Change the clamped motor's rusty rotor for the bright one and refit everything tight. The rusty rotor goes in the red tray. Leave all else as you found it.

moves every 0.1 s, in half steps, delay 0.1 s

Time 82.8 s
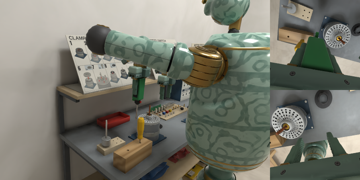C516 R545583508499600497566503575056e604534552 L507567469498600502562500578042e475506405

R429522438502502501500e418520449 L477524398
R437548458503502499500 L483534400498500499500
R447570476503502499500 L488538404
R469582493 L490532416497500497500
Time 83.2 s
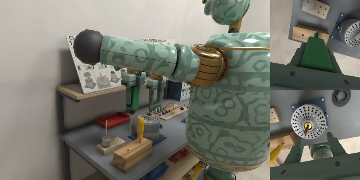C516 R530588495500600499567501574056e587538541 L502573448498600502562500578042e473511382

R487580500502502501500 L494522430498498495500
R499564504 L498510459
R503548503
R503526503
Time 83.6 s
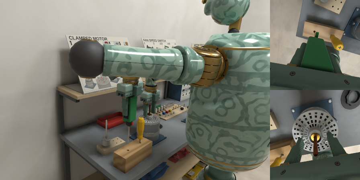C516 R525604494501600500568500573056e585548536 L500578434500600501562499579042e477516366

hold
hold
L501498498
R502500501500500500460 L500500500
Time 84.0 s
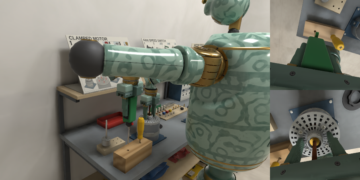C516 R526607494500600500568500573056e586550535 L500578434500600500562500579042e477516366

R502500501500500500460 L500512500
R500500500500500500460 L503526499
R502500501500500500490 L503528499
R502500501500500500490 L502524501
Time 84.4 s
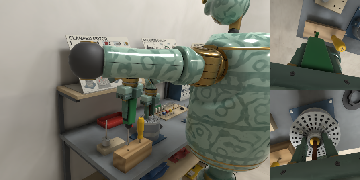C516 R525607494500600500568500573036e586550535 L500581434500600500562500579042e476518366

R502500501500500500490 L500520500
L503518499
L501510498
L502502501
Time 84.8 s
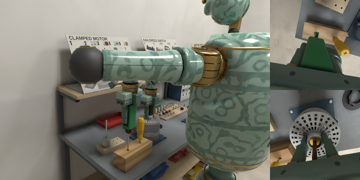C516 R526607494500600500568500573036e586550535 L500587434500600500561500579042e476520367

hold
hold
hold
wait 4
R502480501 L502522501
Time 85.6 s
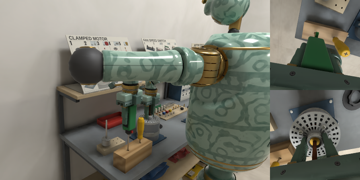C516 R526607494500600500568500574036e586550535 L500587434500600500562500579042e476521367

R502458501 L502546501
R500430500 L502554501
R500412500 L503546499
R505396504 L501534498
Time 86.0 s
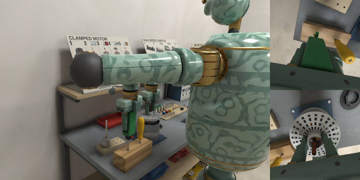C516 R526600495500600500568500573036e585545537 L500595434500600500562500579042e476524368

R515400512499500502500 L503520499
R543434535497500503500
R568478559495500502500e581500553 L502500501
R583514570495500502500
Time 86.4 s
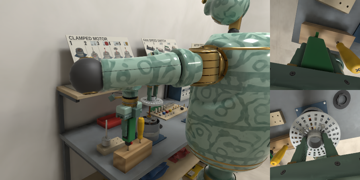C516 R529581498498600500568502574036e588532543 L500601434500600500562500579042e476527369

R583538570497500503500
R578552567
R573560563499500502500 L501496498500500500500
R572568560500500500500
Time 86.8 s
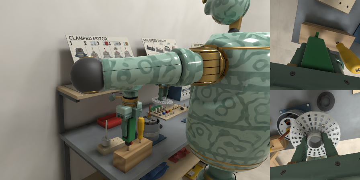C516 R546588512496600497568505573036e610539553 L500601434500600500562500579042e476527369

R571572557
R566576554503500499500
R564580553503500497500
R559584549504500495500
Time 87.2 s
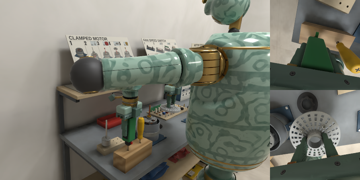C516 R560603525496600497568505573036e630547553 L500600434500600500562500579042e476527369

R554588545504500495500
R540590531505500498500
R524582517505500498500
R511552506
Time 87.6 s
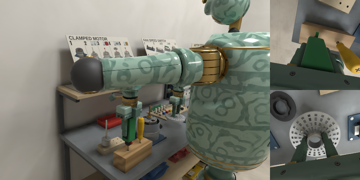C516 R571622534499600499568501574036e641552551 L500600434500600500562500579042e476527369

hold
hold
hold
hold
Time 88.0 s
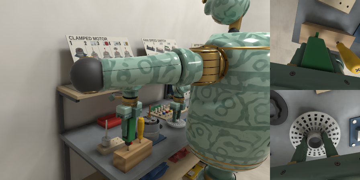C516 R572628535500600500568500574036e641555549 L500601434500600500562500579042e476527369

hold
hold
R498498499
hold
R500498500
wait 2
R501516498 L500500500500500500522
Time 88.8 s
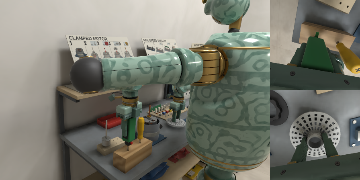C516 R572628535500600500568500574036e641555549 L500601434500600500562500579042e476527369

R501534498
R502534501
R502520501
R500508500
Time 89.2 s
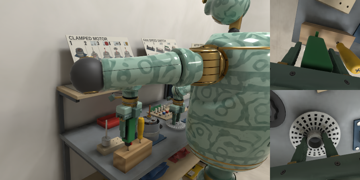C516 R572633535500600500568500574036e640558548 L500601434500600500562500579064e476527369

hold
R500502500
hold
hold
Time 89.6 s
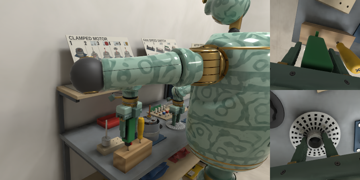C516 R572634535500600500568500574036e640558548 L500601434500600500562500579064e476527369

R501502498500500500520 L502460501
L500420500
L500408500500506500500
L499416502500514500500
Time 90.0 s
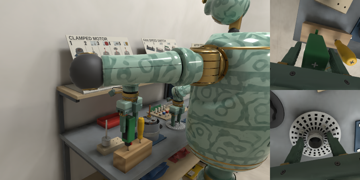C516 R572635535500600500568500574056e640558548 L500593434500600500562500579064e476523368

L495438507498524499500
L489458513498532499500
L485472518500538500500
L484478522500540500500
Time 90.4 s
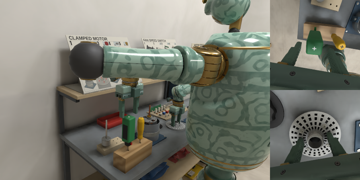C516 R572635535500600500568500574056e640558548 L499579436500600500573500568064e476517368

L482482525500540500500
L480484527500538500500
L480486527500538500500
L480488527500538500500
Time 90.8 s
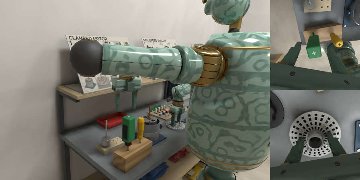C516 R572635535500600500568500574056e640558548 L495575441500600500590500544064e475516371

L480488527500538500500
L480486525500538500500
L481484523502538501500
L484486520502542501500
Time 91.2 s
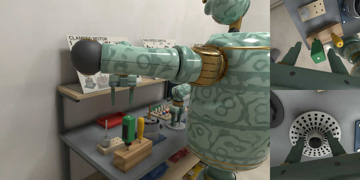C516 R572635535500600500568500574056e640558548 L491573446500600499598500517064e474516376

L491492512500566500500
L497498503500590500500
L500500500503604499500
L501498498503606499500
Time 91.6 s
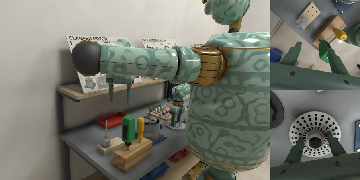C516 R572635535500600500568500574056e640558548 L488571449500600500596500471064e473518379

L501498498500604500500
L502500501500604500500
L502500501500606500500
L500500500503606499500
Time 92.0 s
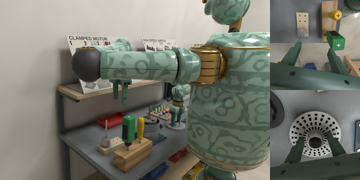C516 R572635535500600500568500574056e640558548 L488571449500600500548500412064e473522379

L501500498503606499500
L501500498500604500500
L502500501500606500500
L502498501500598500500
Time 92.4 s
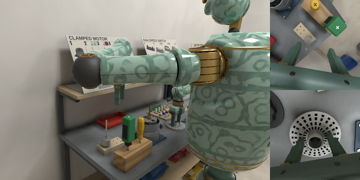C516 R572635535500600500568500574056e640558548 L488571449500600500474500404064e474527379

L500498500502562501500
L501500498500524500500
L501500498
hold
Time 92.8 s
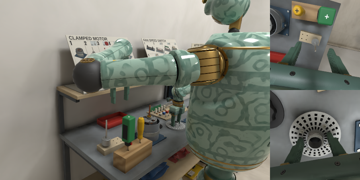C516 R572635535500600500568500574056e640558548 L489571449500600500432500427064e474529380

R500494500500500500486
R497462497
R488430491497498501500
R472420473
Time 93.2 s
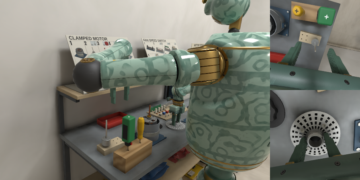C516 R571632534500600500568500574042e640557549 L489571449500600499432500426064e474529380

R456428450495498502500
R445438433495498502500
R444448425496498501500
R445454418
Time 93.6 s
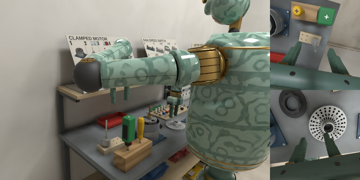C516 R563616526498600497567503575042e633553551 L489571449500600499432500426064e474529380

R445460416498498499500
R445464416
R443466416
R439468421500502500500
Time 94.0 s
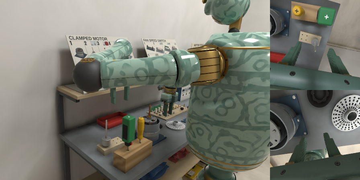C516 R552608508498600496566504575042e614552549 L489571449500600499432500426064e474529380

R433468427503502499500e401488462
R422470446503502499500
R414476467503502499500
R427500495503502499500
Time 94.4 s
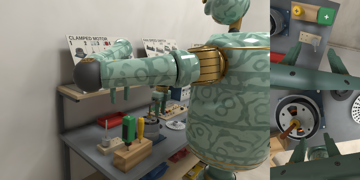C516 R537601494499600498567502575042e593549541 L489571449500600499432500426064e474529380

R450526514503502499500
R475540516
R492540510
R501526503
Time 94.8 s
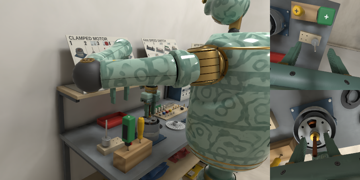C516 R526605494501600500568500574042e585550535 L488571449500600499432500426064e474529380

R502510501
hold
hold
hold
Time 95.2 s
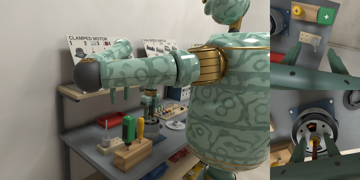C516 R525608494500600500568500574042e586553534 L488571449500600500432500426064e474529380

hold
R500500500502500501460
R500500500502500501460
R501498498500500500467
hold
